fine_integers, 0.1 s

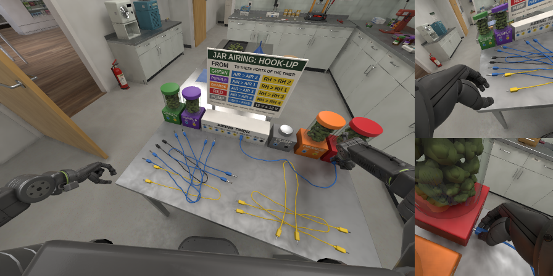R 528 -611 48, 42 6 -91, -31 -93 -20, 7, tips 8 30 104, 18 50 105, 4 51 104, -8 36 47, -18 35 42. L 328 399 142, 4 -37 -93, -100 -9 -1, 21, tips 13 -22 105, 20 -56 106, 5 -56 105, -8 -34 56, -18 -33 50. Base. Head 4 50. Camera 123 6 655, 64 4 -76, 7 -100 0
52764,-61116,4839,-28910,5368,-6228,709,838,3042,10354,1799,4963,10474,417,5058,10448,-848,3578,4668,-1817,3517,4244,32776,39916,14202,21079,-19313,4190,2086,1286,-2230,10469,1957,-5556,10564,527,-5595,10538,-845,-3366,5569,-1823,-3256,5032,0,0,0,678,8733

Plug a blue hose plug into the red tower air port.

53910,-61393,4729,-28907,4456,-6257,0,2029,7301,7278,1599,2574,9193,409,2810,9048,-863,3597,4641,-1762,3444,4308,33034,39874,14120,21075,-19296,4152,2128,1297,-2207,10472,1956,-5575,10568,525,-5550,10520,-851,-3393,5614,-1806,-3263,5034,8,-5,7,678,8732
